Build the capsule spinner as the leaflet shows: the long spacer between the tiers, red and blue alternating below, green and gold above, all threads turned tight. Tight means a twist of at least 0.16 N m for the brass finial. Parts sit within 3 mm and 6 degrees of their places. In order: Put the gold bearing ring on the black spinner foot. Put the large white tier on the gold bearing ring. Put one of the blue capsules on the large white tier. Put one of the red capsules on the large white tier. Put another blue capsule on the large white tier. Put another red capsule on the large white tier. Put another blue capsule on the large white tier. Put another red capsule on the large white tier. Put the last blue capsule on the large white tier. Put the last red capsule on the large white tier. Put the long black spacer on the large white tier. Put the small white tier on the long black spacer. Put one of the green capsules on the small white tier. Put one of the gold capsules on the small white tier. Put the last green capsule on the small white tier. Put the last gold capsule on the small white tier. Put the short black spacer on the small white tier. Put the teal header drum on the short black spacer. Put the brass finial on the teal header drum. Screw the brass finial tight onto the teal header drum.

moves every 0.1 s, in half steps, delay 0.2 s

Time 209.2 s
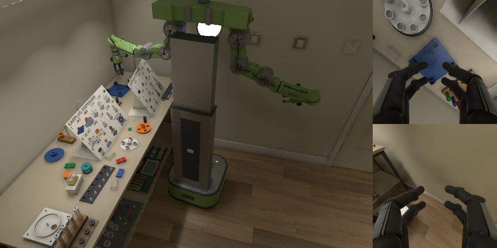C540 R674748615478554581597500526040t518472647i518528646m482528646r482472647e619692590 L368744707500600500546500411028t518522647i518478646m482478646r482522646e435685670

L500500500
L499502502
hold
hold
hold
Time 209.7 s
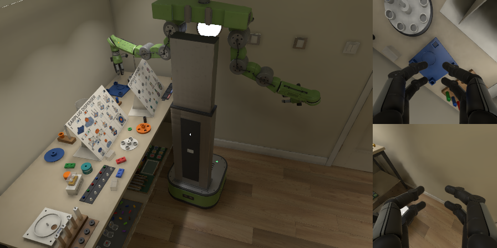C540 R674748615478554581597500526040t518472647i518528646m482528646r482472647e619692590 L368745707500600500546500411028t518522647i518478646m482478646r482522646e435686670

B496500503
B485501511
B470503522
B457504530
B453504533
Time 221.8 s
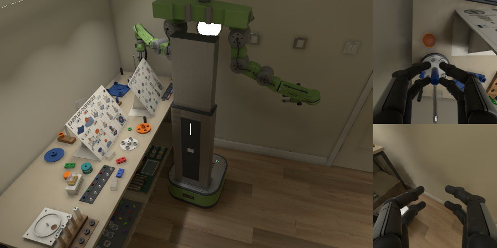C540 R674748617478554582597500526040t518472647i518528646m482528646r482472647e619692591 L411742744501600499481499402015t518516646i518485646m482485647r482516647e456686683

L497558501503508503500r500489496
L497530501
L498512499502500501500
hold
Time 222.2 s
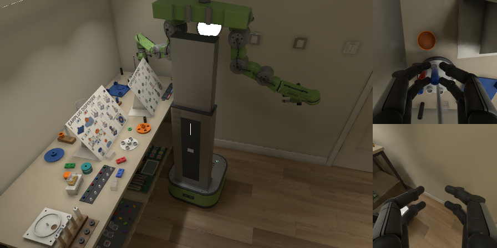C540 R674748617478554581597500526040t518472647i518528646m482528646r482472647e619692591 L411758745500600500475500403015t518516646i518485646m482485647r482516647e456692683

Lm500509496
hold
hold
Lr500488497
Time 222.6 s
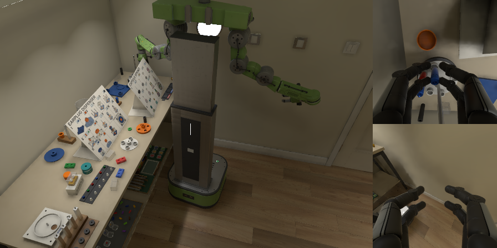C540 R674748616478554582597500526040t518472647i518528646m482528646r482472647e619692591 L410759745500600500475500403015t518516646i518485646m482485647r482516647e456692683

Lm500509497
Lm500509497
Lr500489496
hold
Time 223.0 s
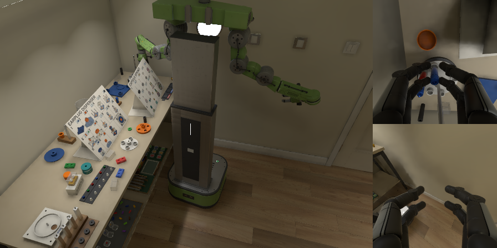C540 R674748617478554581597500526040t518472647i518528646m482528646r482472647e619692591 L410759745500600500475500403015t518516646i518485646m482484646r482515647e456692683

hold
L500502500
L501506498
L501510498
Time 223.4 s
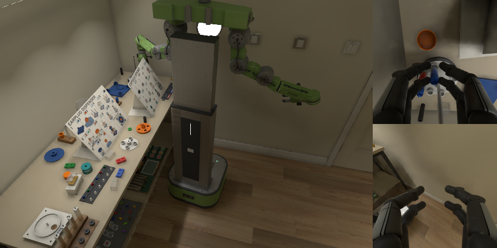C540 R674748617478554581597500526040t518472647i518528646m482528646r482472647e619692591 L410759745500600500475500403015t518516646i518485646m482484647r482515647e456692683

L501514498497500501500t500498500i500502500m500505498r500493497
L501518498t500496500i500504500m500502499r500497499
L499520497500500500500t500496500m500501500r500498499
L498518499t500496501i500504501m500501500r500499500
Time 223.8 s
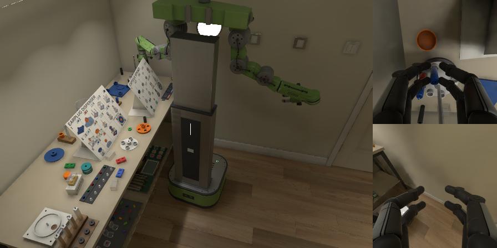C540 R674748616478554582597500526040t518472647i518528646m482528646r482472647e619692591 L411761745499600499475499403013t518515646i518485646m482483647r482515647e456693683

L498516499t500496501i500504501m500501500
L499510504500498500500t500495500i500504500
L499504510500496500500t500494499i500506499
L495498523502490501500t500498499i500503499m500504499r500496499
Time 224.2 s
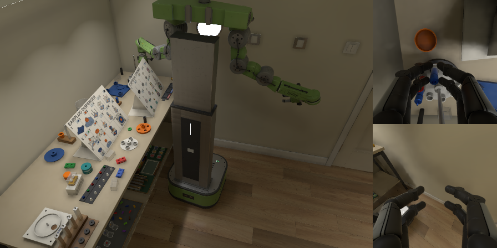C540 R674748617478554581597500526040t518472647i518528646m482528646r482472647e619692591 L410765745500600499475499403003t518509647i518490647m482482647r482516647e456694684

L491498535500486500500t500495497i500508496m500510496r500490496
L485500539500484500500t500491495i500514493m500517493r500483493
L479498539500484500500t500487493i500518490m500521491r500478490
L477498533502486501500t500495497i500509496m500512496r500488495
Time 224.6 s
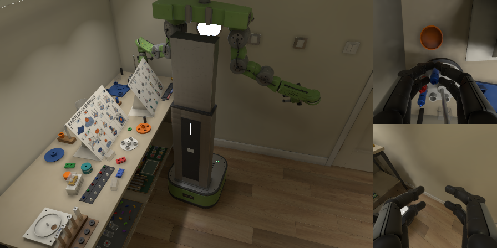C540 R674748616478554582597500526040t518472647i518528646m482528646r482472647e619692591 L409765751500600499483499401000t518506646i518493646m482483647r482515647e452690690

L478498524502488501500t500499500i500502499m500505499r500494498
L483498513502492501500t500500499
L489498507502494501500t500500499i500501499r500494498
L495498503t500503500i500498500m500503499r500497499
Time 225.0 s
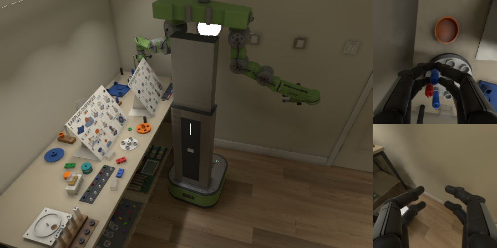C540 R674748617478554581597500526040t518472647i518528646m482528646r482472647e619692591 L405766757500600499493499400000t518506646i518494646m482483647r482515647e448684697

Lt500510501i500490501m500499499r500503499
Lt500515501i500485501m500496500r500507500
Li500486501m500495500r500507500
Li500492500
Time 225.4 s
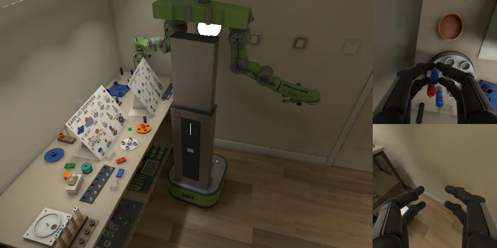C540 R674748617478554581597500526040t518472647i518528646m482528646r482472647e619692591 L404765758500600499495499400007t518512646i518489646m482482647r482516647e447684697

Lt500502500m500498500r500502500
Li500499500
hold
hold
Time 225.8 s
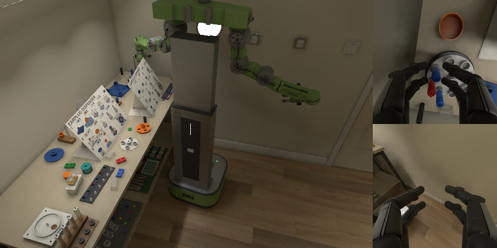C540 R674748617478554581597500526040t518472647i518528646m482528646r482472647e619692591 L404765758500600500494500400027t518522646i518478646m482478647r482522647e447684697

L499492497e499482502
L499480497e500482500
L499456497e504490495
L502438494
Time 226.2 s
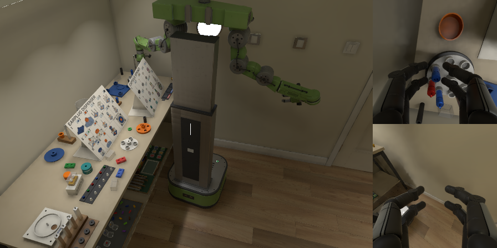C540 R674748617478554582597500526040t518472647i518528646m482528646r482472647e619691591 L404764758500600500494500400028t518522646i518478646m482478647r482522647e447681697

L504420487500494500500
L510412474498486499500
L512408462498478499500
L514406456498474499500
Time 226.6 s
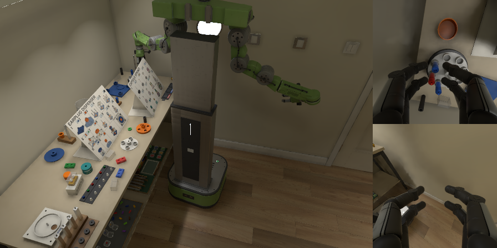C540 R674748617478554581597500526040t518472647i518528646m482528646r482472647e619691591 L404751756499600500497500400028t518522646i518478646m482478647r482522647e450680693

L515404452499474497500
L512406449499472497500
L496418446499470497500
L477432442498470499500
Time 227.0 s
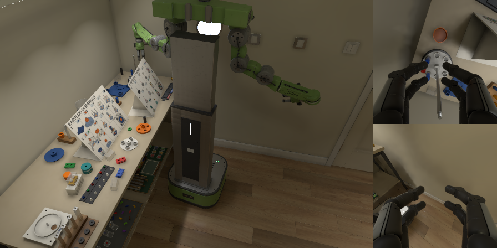C540 R674748617478554581597500526040t518472647i518528646m482528646r482472647e619691591 L407732748499600500515501401028t518522646i518478646m482478647r482522647e454676685

L452454439499468497500
L433476434499466497500
L429506439499466497500
L432534449498468499500
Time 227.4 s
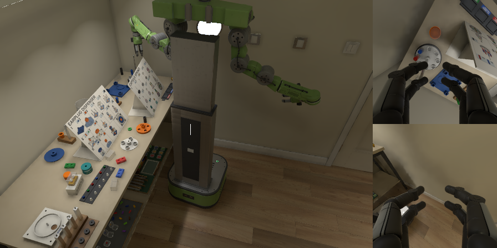C540 R675748616478554582597500526040t518472647i518528646m482528646r482472647e619691591 L402719736499600501536501407028t518522646i518478646m482478647r482522647e452670679

L440562458498470499500
L447576462499470502500
R500500500 L450584465499470502500
L452580466499472502500
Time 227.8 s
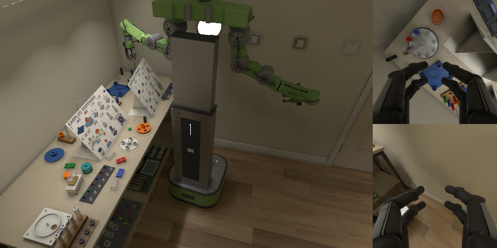C540 R674748616478554582597500526040t518472647i518528646m482528646r482472647e619691591 L388728726501600500556499417028t518522646i518478646m482478647r482522647e445674676

L460564473501478503500
L473544481501484503500
L486522491
hold
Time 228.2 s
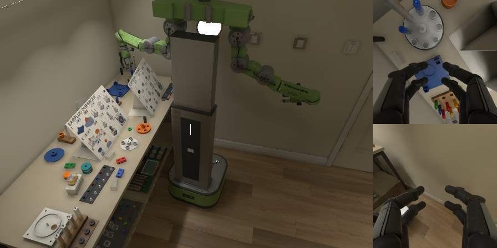C540 R674748617478554582597500526040t518472647i518528646m482528646r482472647e619691591 L379743720501600499570499429028t518522646i518478646m482478647r482522647e441678675

hold
hold
hold
hold
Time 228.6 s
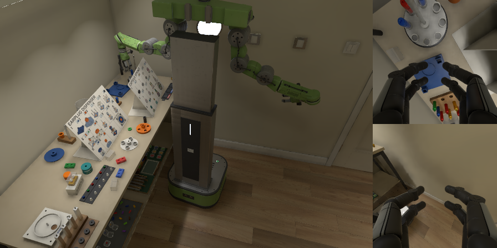C540 R674748617478554582597500526040t518472647i518528646m482528646r482472647e619691591 L378744719500600500572500430028t518522646i518478646m482478647r482522647e441679675

B494501502
B482503506
B467505511
L494498487 B456507514
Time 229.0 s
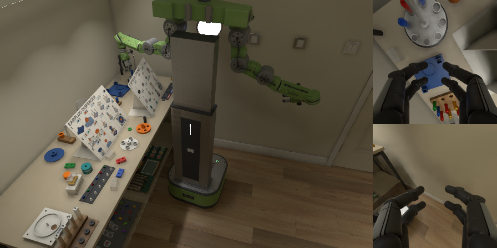C540 R674748617478554581597500526040t518472647i518528646m482528646r482472647e618691589 L377744718500600499572500431028t518522646i518478646m482478647r482522647e439679672

B447508517
B441508519
B438508520
B440509520
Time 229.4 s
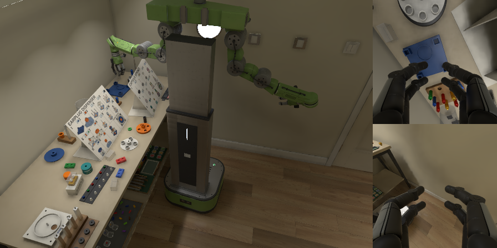C540 R663748605475554581595500530040t518472647i518528646m482528646r482472647e608690575 L363744694500600500575500434028t518522646i518478646m482478647r482522647e426679649

B446508518
B454507515
B464505512
B476504508
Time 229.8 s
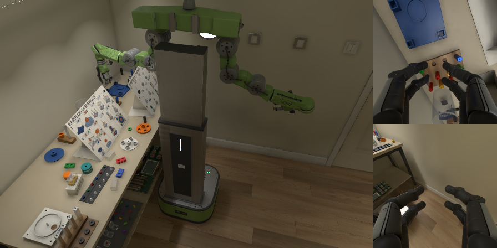C540 R651748592470554579593499536040t518472647i518528646m482528646r482472647e598691560 L346744664500600500578500438028t518522646i518478646m482478647r482522647e412679625

hold
hold
hold
hold
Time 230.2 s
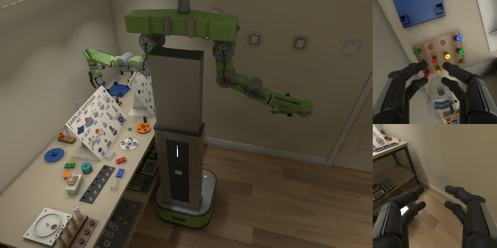C540 R646748586469553579593499537040t518472647i518528646m482528646r482472647e596691556 L340744653500600500579500439028t518522646i518478646m482478647r482522647e408679618

hold
hold
hold
hold
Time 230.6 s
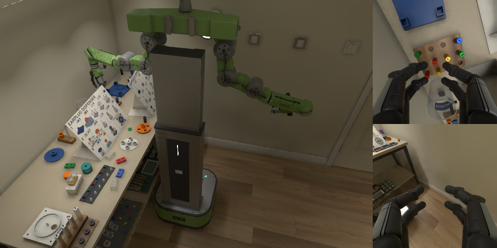C540 R647748589469554578593500537040t518472647i518528646m482528646r482472647e596691556 L341744655500600499579500439028t518522646i518478646m482478647r482522647e409679618

hold
hold
L501514503
L502534501
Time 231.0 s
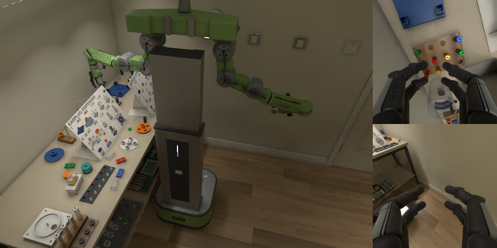C540 R647748588469554578593500537040t518472647i518528646m482528646r482472647e596691556 L341744654500600500579500439028t518522646i518478646m482478647r482522647e409679618

L504560502
L503572503
L503566503
L501548503
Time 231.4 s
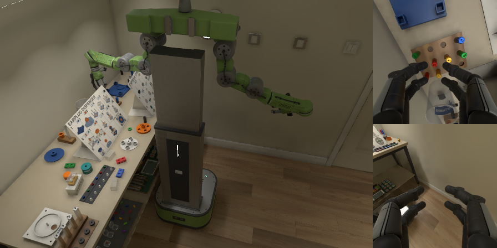C540 R647748588469554578593500537040t518472647i518528646m482528646r482472647e596691556 L342753655500600499580499439028t518522646i518478646m482478647r482522647e408682619

L502526501
L503510499
hold
hold
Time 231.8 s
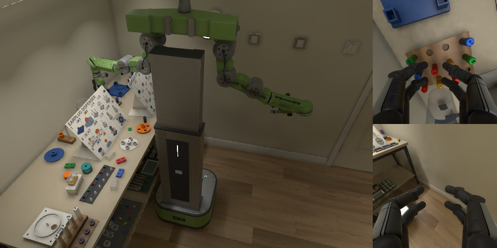C540 R647748588469554578593500537040t518472647i518528646m482528646r482472647e596691556 L342762656500600499580499439028t518522646i518478646m482478647r482522647e408685619

L501506498502498501500
L500514500
L502526501
L502532501
